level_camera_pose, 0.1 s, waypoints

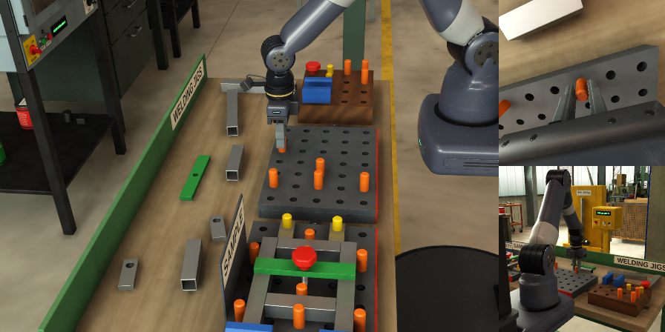R 28 775 1315, 0 100 0, 17 0 99, 21. Base. Camera 842, -3 54 84, 100 6 0
R507694579500600500517500599021 B500500500

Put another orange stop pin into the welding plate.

R507694579500600500516500599024
